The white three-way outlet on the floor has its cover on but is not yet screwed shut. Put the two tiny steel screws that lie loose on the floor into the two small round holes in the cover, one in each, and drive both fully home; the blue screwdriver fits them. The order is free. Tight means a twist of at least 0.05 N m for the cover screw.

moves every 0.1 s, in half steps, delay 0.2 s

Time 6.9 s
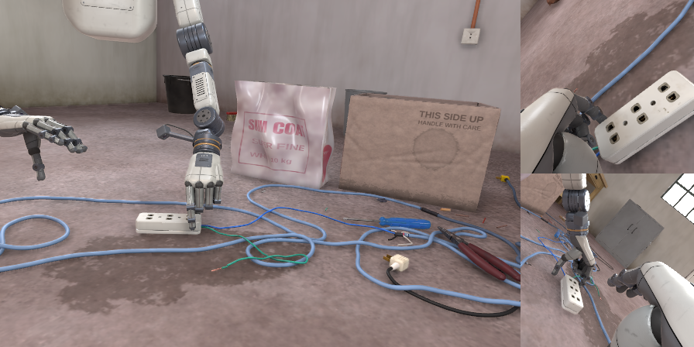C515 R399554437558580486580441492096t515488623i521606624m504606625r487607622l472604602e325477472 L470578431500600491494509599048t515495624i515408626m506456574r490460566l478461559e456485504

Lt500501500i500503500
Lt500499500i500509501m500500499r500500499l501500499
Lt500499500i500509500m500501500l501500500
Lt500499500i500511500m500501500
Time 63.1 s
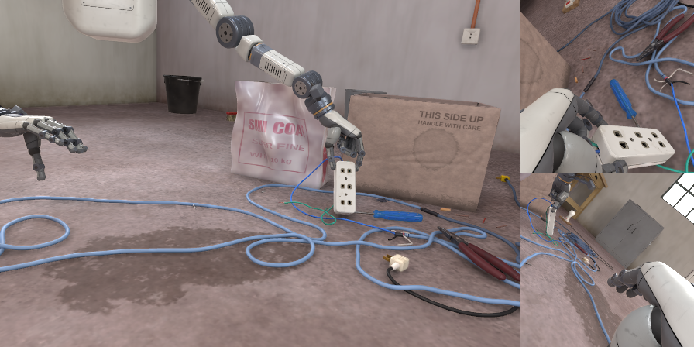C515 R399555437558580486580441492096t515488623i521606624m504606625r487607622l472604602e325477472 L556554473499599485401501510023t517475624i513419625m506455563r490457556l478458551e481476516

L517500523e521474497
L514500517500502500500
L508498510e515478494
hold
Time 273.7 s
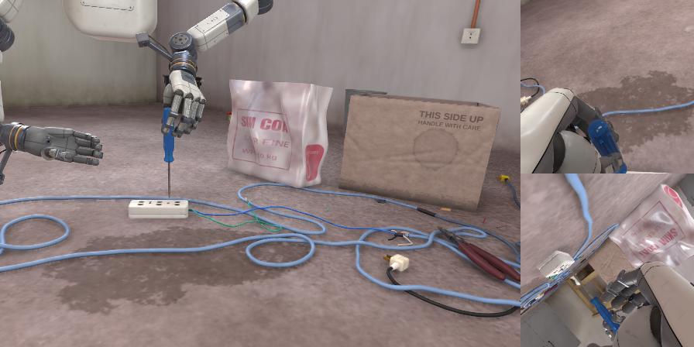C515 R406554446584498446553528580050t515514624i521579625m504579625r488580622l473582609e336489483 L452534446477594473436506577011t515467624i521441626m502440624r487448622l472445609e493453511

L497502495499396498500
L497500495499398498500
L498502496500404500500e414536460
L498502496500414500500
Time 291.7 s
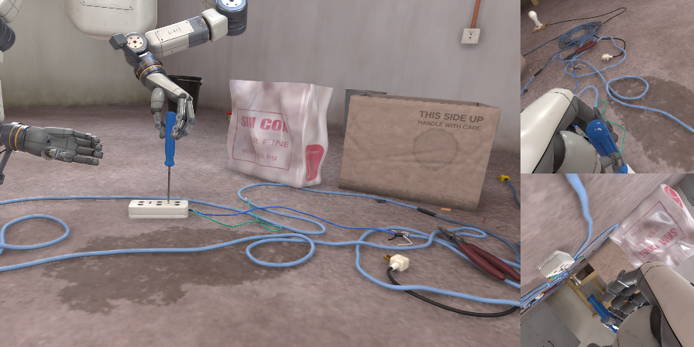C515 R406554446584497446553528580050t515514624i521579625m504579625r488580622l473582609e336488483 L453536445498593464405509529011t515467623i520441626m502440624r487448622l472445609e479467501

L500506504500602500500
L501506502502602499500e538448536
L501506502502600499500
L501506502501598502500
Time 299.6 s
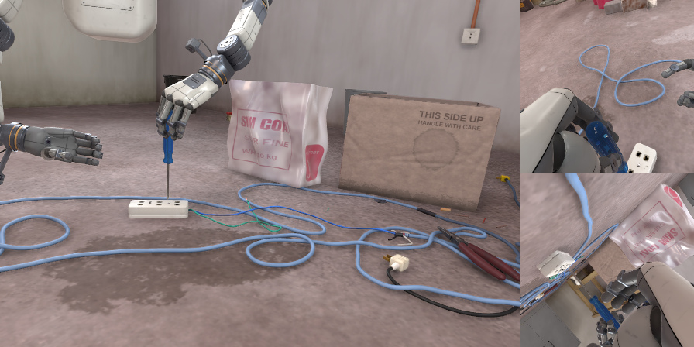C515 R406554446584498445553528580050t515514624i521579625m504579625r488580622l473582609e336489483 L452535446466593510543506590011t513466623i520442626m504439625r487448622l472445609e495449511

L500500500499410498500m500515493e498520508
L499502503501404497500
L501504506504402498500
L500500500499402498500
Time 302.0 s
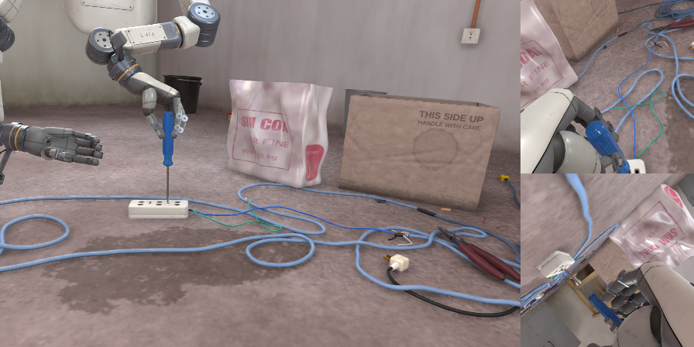C515 R406554446584498445553528580050t515514624i521579625m504579625r488580622l473582609e336489483 L452536447523593472412507453012t515467623i521441626m505439625r487448622l472445609e461476495

L509504504501602502500e595448544
L508504502503604501500e590442551
L508504502502606499500m499516492
L509504500500604500500e569434555
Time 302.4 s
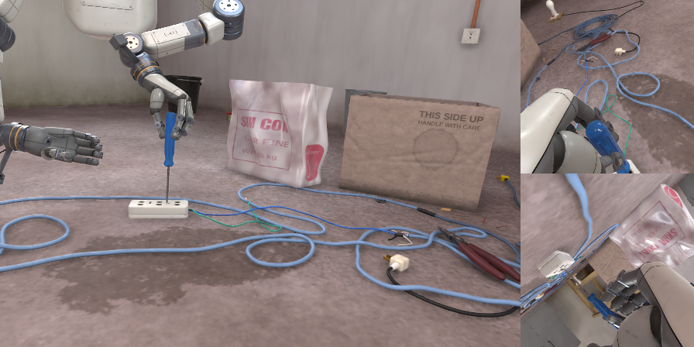C515 R406554446584497446553528580050t515514624i521579625m504579625r488580622l473582609e336488483 L453537447500593463402507517012t516466623i521441626m505439625r487448622l472445609e479468503

L507504496501600502500e553438546
L504504495501596502500e536448533
L504504495500598500500
L503504494500594500500
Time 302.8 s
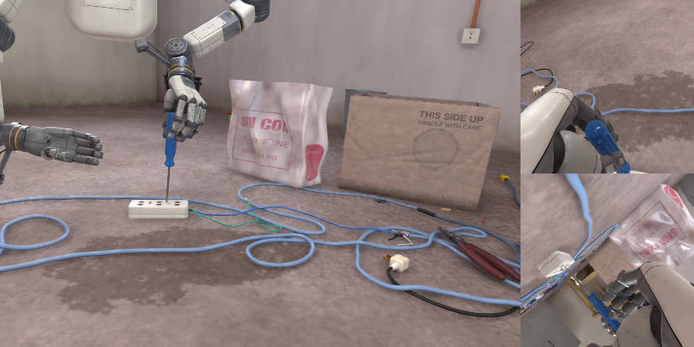C515 R406554446584498445553528580050t515514624i521579625m504579625r488580622l473582609e336489483 L454537446475593473441508581011t517466624i520441626m502440624r487448622l472445609e494455514

L505504493500594500500
L503504494500596500500t500471487i500518493
L501504493502598499500
L500504491502592499500
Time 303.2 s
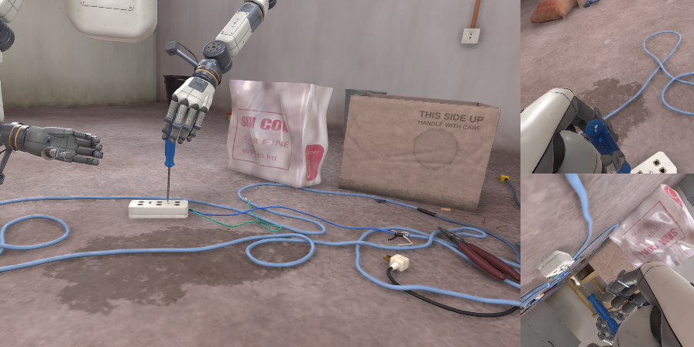C515 R406554446584498446553528580050t515514624i521579625m504579625r488580622l473582609e336489483 L454537445464593496509508599010t518466624i520441626m502441624r487448622l472445609e497449515

L498504492500580500500
L497504495500572500500
L495500496500558500500t499471487i498518493
L497492499500530500500
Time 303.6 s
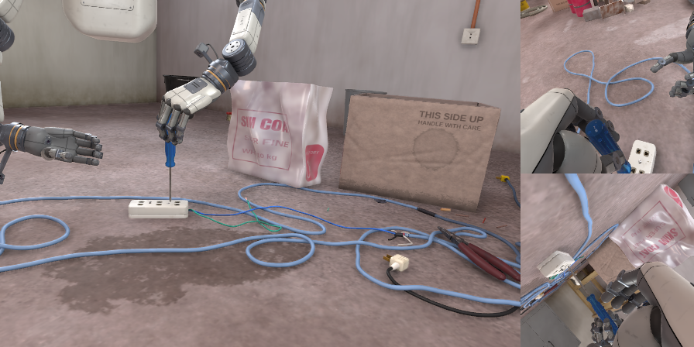C515 R406554446584498446553528580050t515514624i521579625m504579625r488580622l473582609e336489483 L454537445470593519569507572010t518466624i522441626m502441624r487448622l472445609e488452501

L500488500499496498500
L498490501499462498500
L498494505498440496500
L499496507498428496500t499471487m503515492
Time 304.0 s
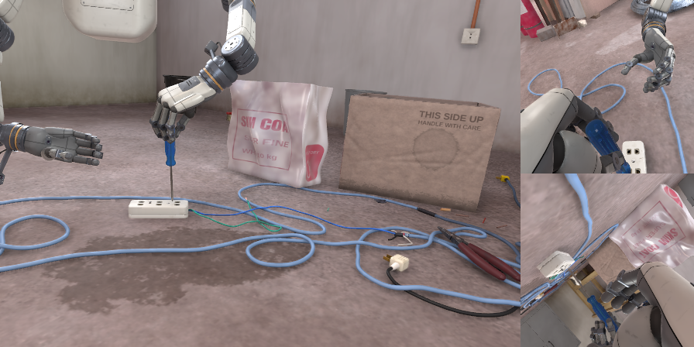C515 R406554446584498446553528580050t515514624i521579625m504579625r488580622l473582609e336489483 L454535445475593526584507554011t517466624i520441626m502440624r487448622l472445609e483454495

L499496507499416498500
L498498505500406500500
L497498504498404501500t499471487m501515493
L498498505498404501500e510504526
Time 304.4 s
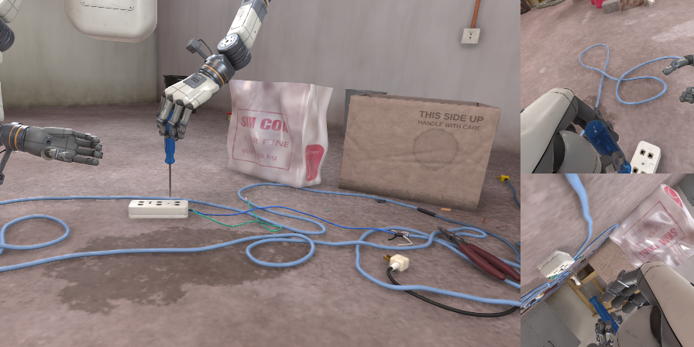C515 R406554446584498445553528580050t515514624i521579625m504579625r488580622l473582609e336489483 L453535446468594510545506589011t516466623i521441626m504439624r487448622l472445609e495447509

L499500507500404500500
L502502508502404499500
L497500504501402497500t505471487i499515494m499517492e472546470
L496500502501400497500
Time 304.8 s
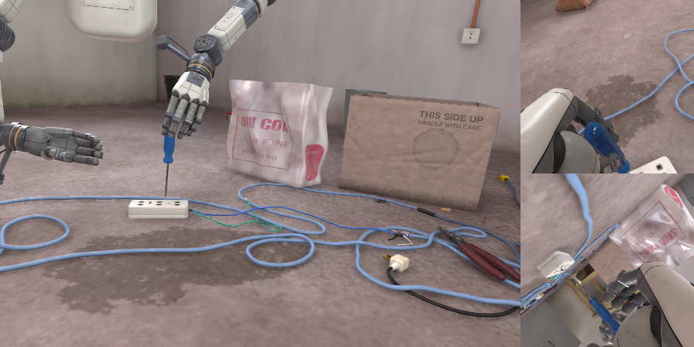C515 R406554446584498445553528580050t515514624i521579625m504579625r488580622l473582609e336488483 L453534446468594486475507597011t512466623i521442626m506438625r487448622l472445609e497447515

L494500501499396498500e439560440
L494502501499398498500
L495502498501398497500t506471487m501518491
L494502497501398497500e412552448
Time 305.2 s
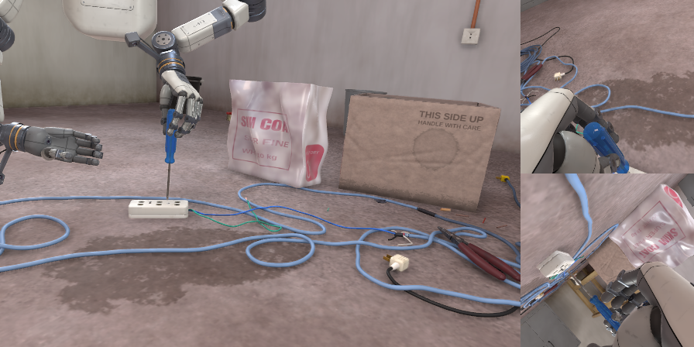C515 R406554446584498446553528580050t515514624i521579625m504579625r488580622l473582609e336489483 L453535447487594469416506553011t512466623i521442626m504438625r487448622l472445609e488459506

L493502495499398498500
L493500492499402498500
L496502497500436500500t506471487
L498500501500476500500
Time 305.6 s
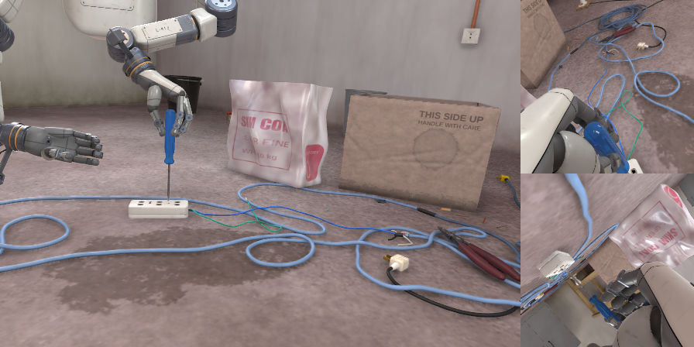C515 R406554446584498446553528580050t515514624i521579625m504579625r488580622l473582609e335489483 L453535446513594468402506480011t513466623i521442626m504438625r487448622l472445609e470470496

L500500500
hold
hold
L501502502
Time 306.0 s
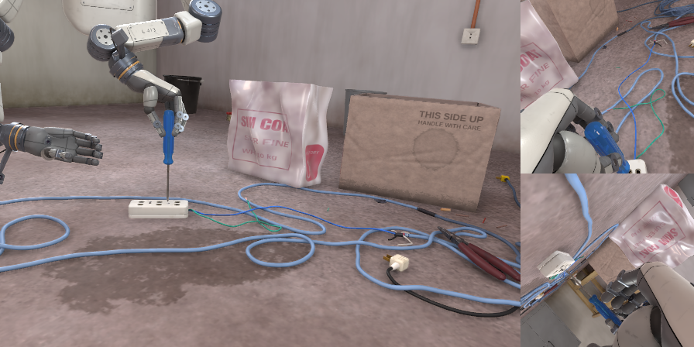C515 R406554446584498445553528580050t515514624i521579625m504579625r488580622l473582609e335489483 L452535447521594474412507452011t514466623i521442626m504439625r487448622l472445609e463473493

L502502504
L502502504
L503502501
L500506500
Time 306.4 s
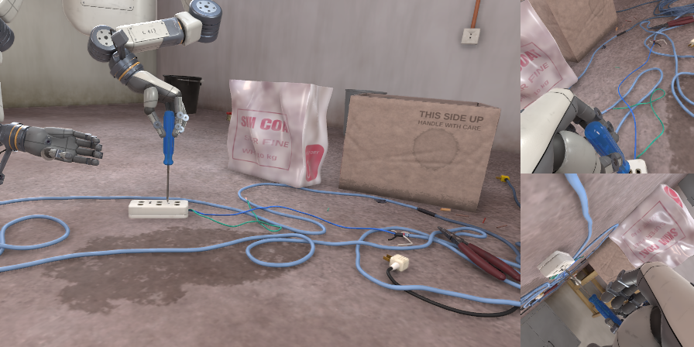C515 R406554446584498445553528580050t515514624i521579625m504579625r488580622l473582609e335489483 L452536447521594473412507453011t515466623i521442626m504439624r487448622l472445609e463473493

L500508500
hold
hold
L503506501500544500500
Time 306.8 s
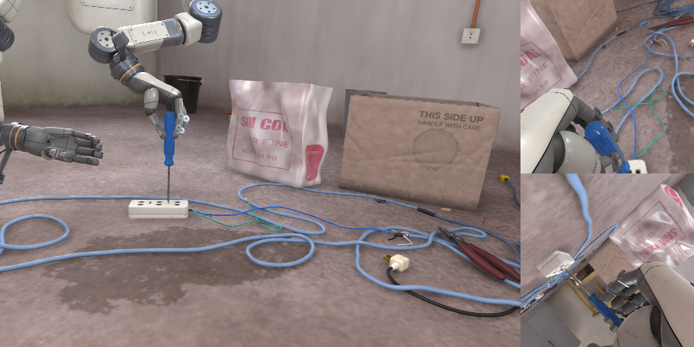C515 R406554446584498446553528580050t515514624i521579625m504579625r488580622l473582609e335489483 L453536447522594473412507453011t515466623i521442626m504439624r487448622l472445609e463474494

L507506501500586500500
L506506503501604502500
L505506502503604501500e589452545
L505506502503606501500
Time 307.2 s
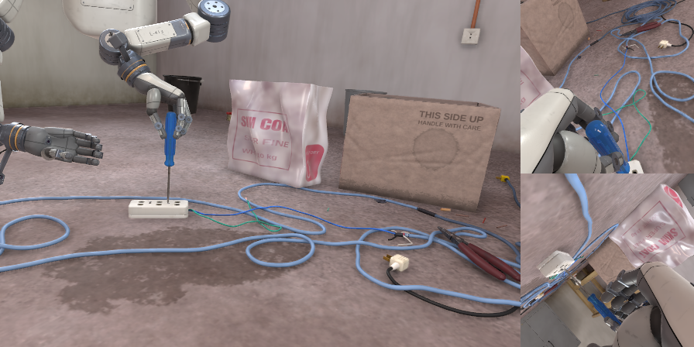C515 R406554446584497446553528580050t515514624i521579625m504579625r488580622l473582609e336489483 L454536446513594468402507482011t517466624i521441626m504439624r487448622l472445609e470472497

L504506500501606502500e577438553
L502506499501606502500
L502506499501606502500
L502506499501604502500e536448533
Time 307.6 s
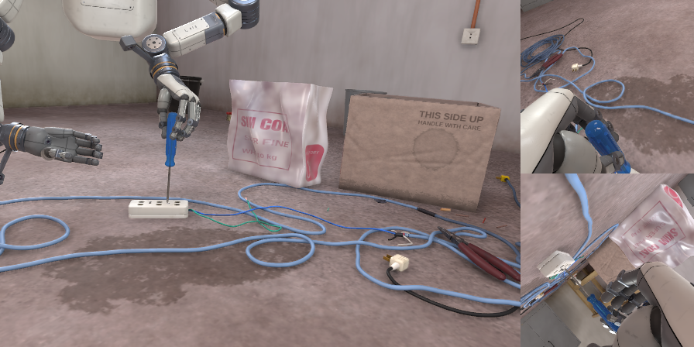C515 R406554446584498445553528580050t515514624i521579625m504579625r488580622l473582609e336489483 L454536446487594468417507555011t517466623i521441626m504439624r487448622l472445609e488460507

L501506497500602500500
L498506496500600500500
L499506498502602499500
L499506498502602499500
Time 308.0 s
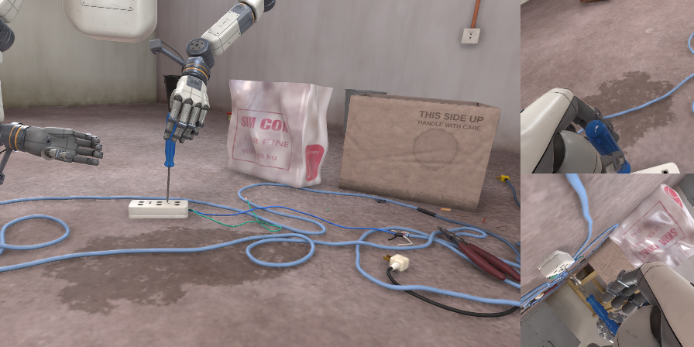C515 R406554446584497446553528580050t515514624i521579625m504579625r488580622l473582609e336489483 L454537445469594486478508597011t517466623i521441626m504439624r487448622l472445609e496449514

L496506497503602501500
L497506499501594502500t500471487i499517493m501515492
L496506500500582500500
L496504500500574500500
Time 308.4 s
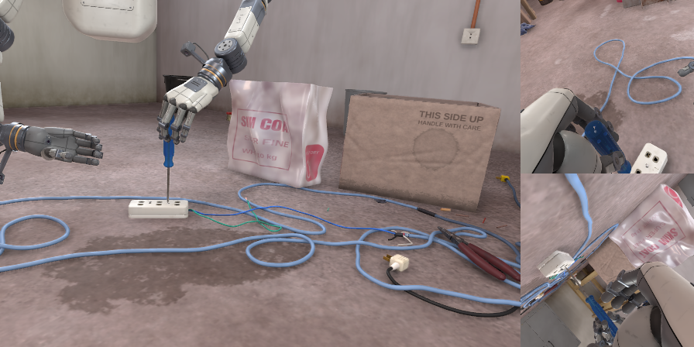C515 R406554446584498446553528580050t515514624i521579625m504579625r488580622l473582609e335489483 L453537444468594511550507586011t517466623i521441626m504439624r487448622l472445609e493449506

L496498502502548499500
L497490504
L499490503499478498500
L501492506496446497500
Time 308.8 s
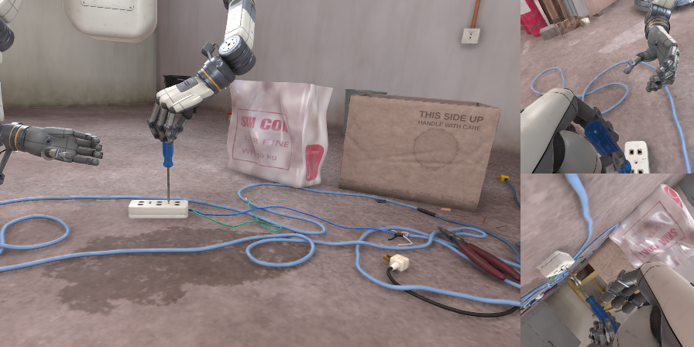C515 R406554446584498446553528580050t515514624i521579625m504579625r488580622l473582609e335489483 L453536445477594525585507552011t517466623i521441626m504439624r487448622l472445609e482454494

L500496509496430497500
L501496506497418499500
L500496504498406501500
L500498504500404500500
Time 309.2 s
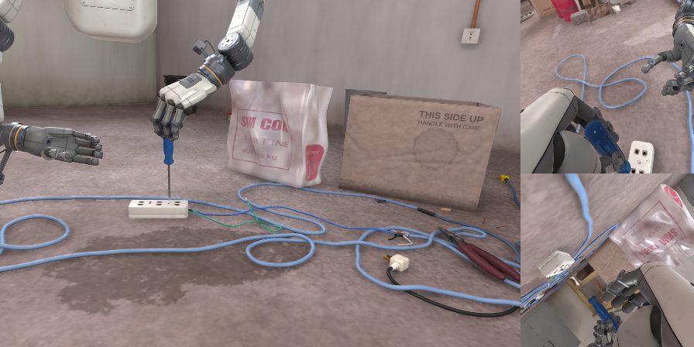C515 R406554446584498445553528580050t515514624i521579625m504579625r488580622l473582609e335489483 L453535446472595516565506576011t516466623i520441626m504439624r487448622l472445609e491448503

L499498503500402500500
L500498504499402498500e503526521
L501502506501402497500
L504504507501402497500
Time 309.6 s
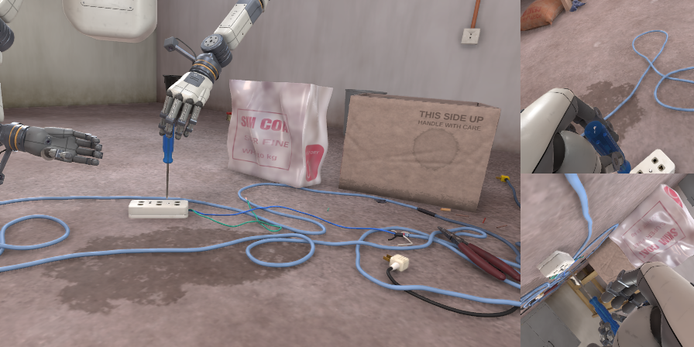C515 R406554446584498446553528580050t515514624i521579625m504579625r488580622l473582609e335489483 L452534445468595493500507600011t516466623i520441626m505439624r487448622l472445609e497444512

L501500502499400498500e460554460
L498500501499400498500
L497500499499398498500t500471487i499516494e431558442
L497502499501398497500
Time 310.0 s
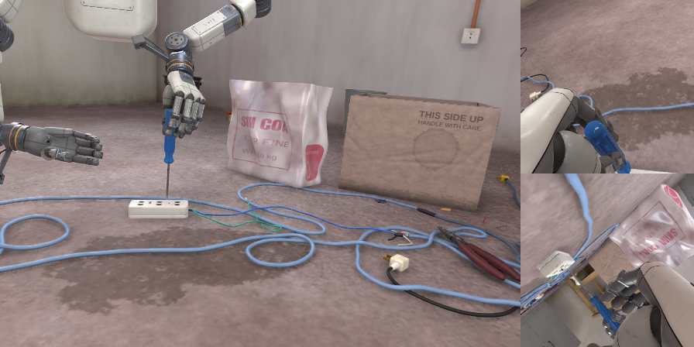C515 R405554446584498445553528580050t515514624i521579625m504579625r488580622l473582609e335489483 L453535446481595474432507573011t516466623i520441626m505439624r487448622l472445609e492455510

L496502497501398497500e416552448
L496502497499396498500
L497500495499398498500
L497502499502428499500
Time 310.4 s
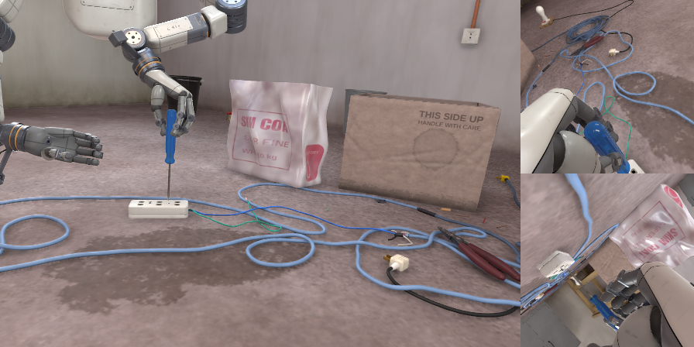C515 R406554446584498446553528580050t515514624i521579625m504579625r488580622l473582609e336489483 L453535447505595469400507506011t514466623i520441626m505438624r487448622l472445609e476467499

L498502501502472499500
L500500500
hold
hold
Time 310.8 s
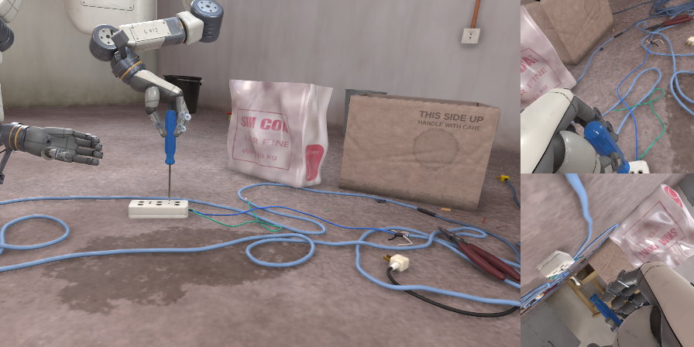C515 R406554446584498446553528580050t515514624i521579625m504579625r488580622l473582609e335489483 L453536447520595476411508455011t514466623i520441626m505438624r487448622l472445609e463473493

hold
Lt503472488i500516494m500517492
hold
L501498497e502492495
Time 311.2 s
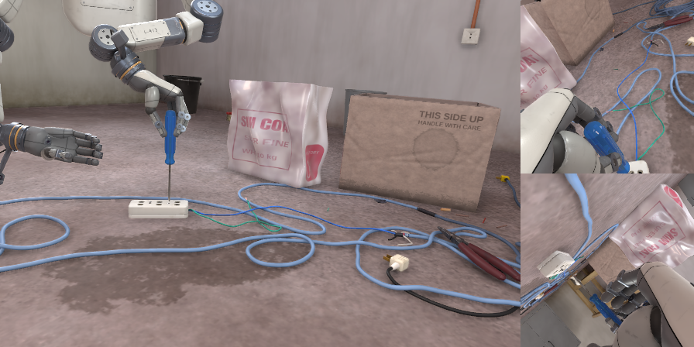C515 R406554446584498445553528580050t515514624i521579625m504579625r488580622l473582609e335489483 L453536447520595476411508456011t514466623i520441626m504438624r487448622l472445609e463473493

hold
L501500497
hold
hold
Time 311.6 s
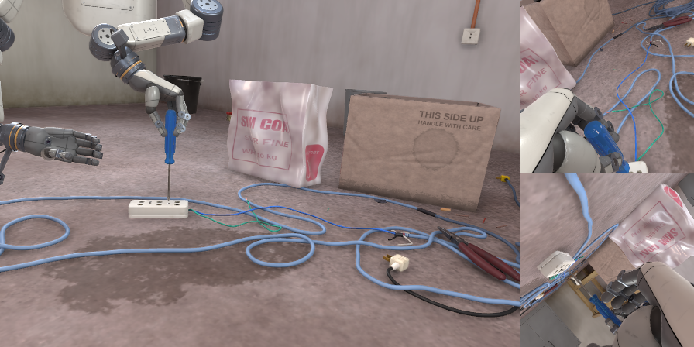C515 R406554446584498445553528580050t515514624i521579625m504579625r488580622l473582609e336489483 L453535446520595475411508456011t514466623i521442626m502439624r487448622l472445609e464472493

L500502500
L501502497
L501502497
L502502499
L502506499
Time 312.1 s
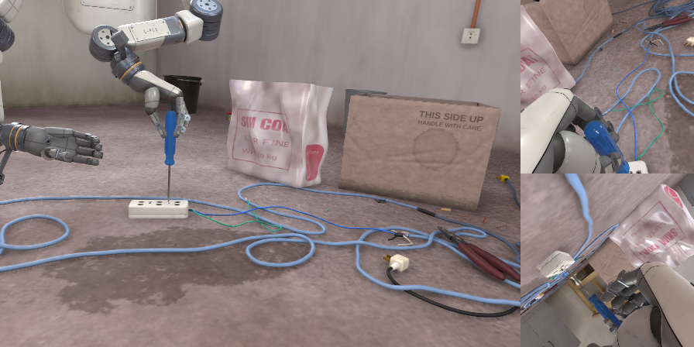C515 R406554446584498446553528580050t515514624i521579625m504579625r488580622l473582609e336489483 L453536446520595476411508456011t514466623i521442626m502439624r487448622l472445609e463472493

L500508500
hold
hold
L503504501498542501500
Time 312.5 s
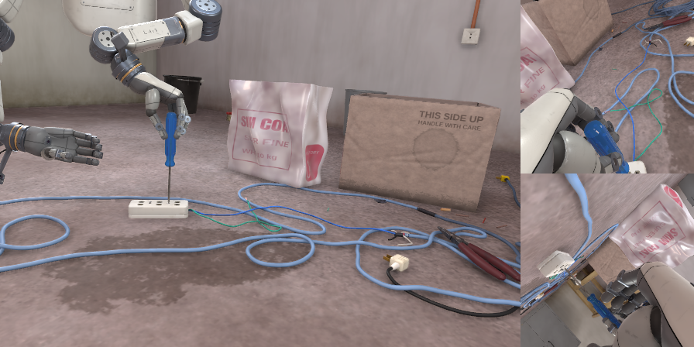C515 R406554446584498446553528580050t515514624i521579625m504579625r488580622l473582609e336489483 L454537446520595475411508456011t515466623i521442626m502439624r487448622l472445609e463472493

L504504500499586503500
L503504501501604502500e587462539
R500500500 L501504502502604499500
L501504502500606500500e581448547
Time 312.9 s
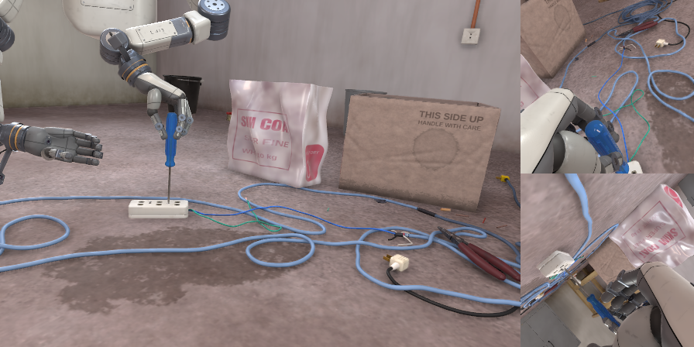C515 R406554446584498446553528580050t515514624i521579625m504579625r488580622l473582609e336489483 L454537445512595470401507484011t516466623i521441626m502440624r487448622l472445609e471471496

L498504501501608502500
L498504501503606501500e565440551
L498504501501604502500
L498504501501606502500e537450534
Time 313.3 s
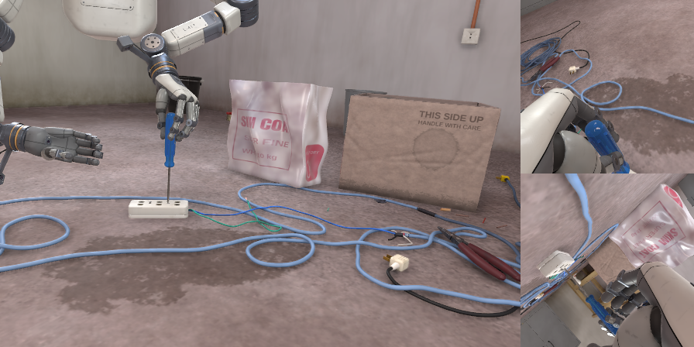C515 R406554446584497446553528580050t515514624i521579625m504579625r488580622l473582609e336489483 L453537444488595470419508558010t516466623i521441626m502440624r487448622l472445609e488460506

L498504501500604500500
L498504501500600500500t500471487i499517494m503516492
L498504501500600500500
L498504501500600500500e483504466
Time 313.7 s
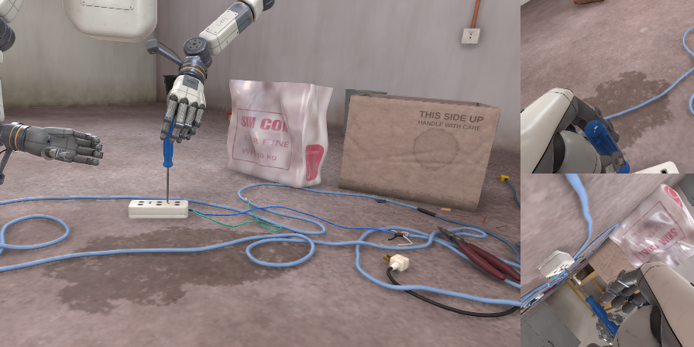C515 R406554446584498445553528580050t515514624i521579625m504579625r488580622l473582609e336489483 L452537444471595487482508598010t516466623i521441626m502440624r487448622l472445609e496449513

L499504503501600502500m499516492
L499506503503598501500
L496506502500594500500
L497502504500574500500
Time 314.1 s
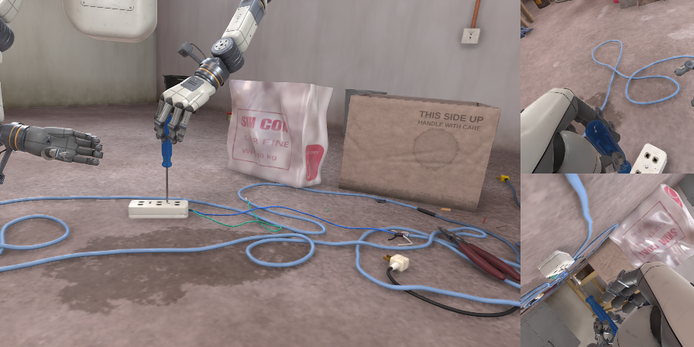C515 R406554446584497446553528580050t515514624i521579625m504579625r488580622l473582609e335489483 L452537445470595510552507585011t516466623i522442626m506439624r487448622l472445609e493448506

L497494504500540500500
L499488503500500500500m502516492
L503490501500454500500
L506496503498422501500
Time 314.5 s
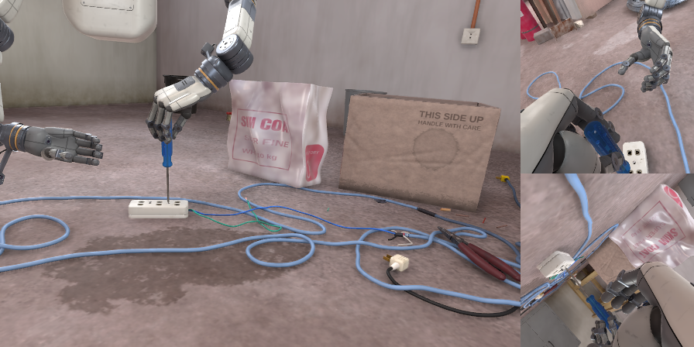C515 R406554446584498446553528580050t515514624i521579625m504579625r488580622l473582609e335489483 L452536446479595524587507549010t515466623i522442626m503439624r487448622l472445609e483453495

L505498504498408501500
L502496504500404500500
L499496503498404501500
L499498503498400501500
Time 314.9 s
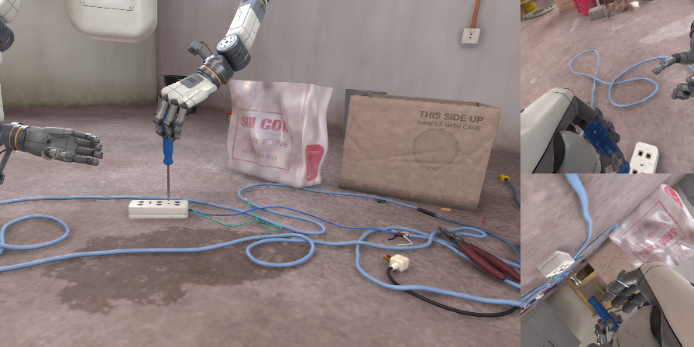C515 R406554446584498445553528580050t515514624i521579625m504579625r488580622l473582609e335489483 L452535446470595510554508584010t515466623i522442626m503439624r487448622l472445609e494448507

L502500504500400500500e502522520
L502500504502400499500
L502502504501400497500
L499500503501398497500e458554457
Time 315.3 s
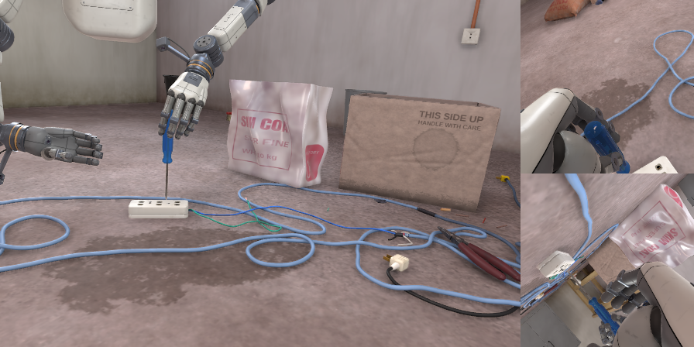C515 R406554446584498445553528580050t515514624i521579625m504579625r488580622l473582609e336489483 L452534445470594487483509598010t515466623i522442626m503439624r487448622l472445609e497447514

L500502500501398497500
L499500498499398498500e431560440
L497502499499398498500
L496500497499396498500
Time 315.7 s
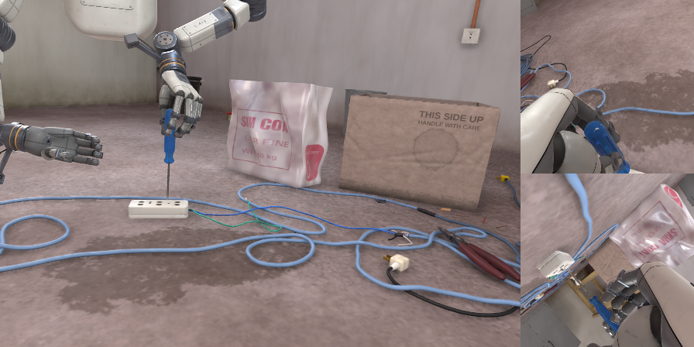C515 R406554446584498446553528580050t515514624i521579625m504579625r488580622l473582609e336488483 L453535446487595471420508560010t515466623i522442626m503439624r487448622l472445609e489459507

L496502497501394497500e408546453
L498502496501398497500
L496502497500428500500
L498502501500468500500
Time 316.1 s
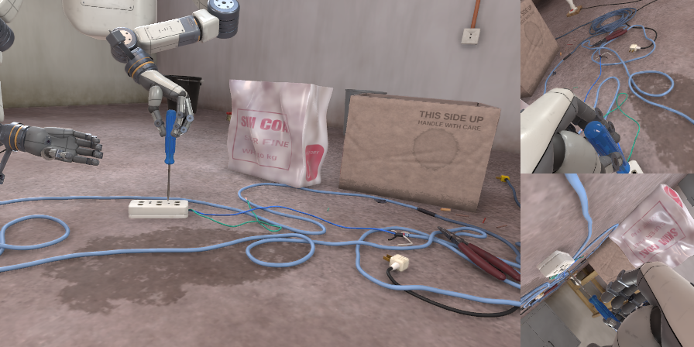C515 R406554446584498446553528580050t515514624i521579625m504579625r488580622l473582609e336489483 L453535446512595470401508487010t515466623i522442626m503439624r487448622l472445609e471470497

hold
hold
L499500498
L497502499i498517493
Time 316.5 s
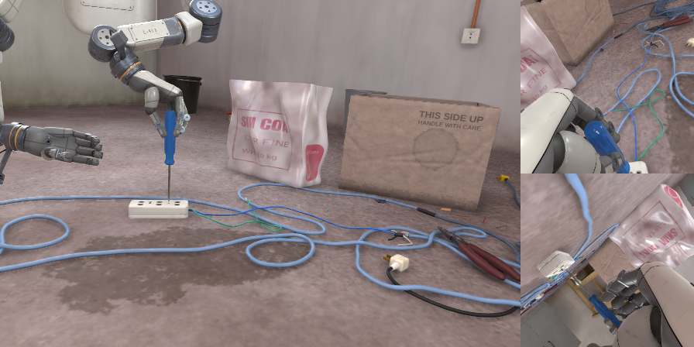C515 R406554446584498445553528580050t515514624i521579625m504579625r488580622l473582609e336489483 L453536446521595476411508456010t515466623i522442626m503439624r487448622l472445609e463473493

L497504499
hold
L500504500
L500506500500508500500
L502506499500544500500e536488512
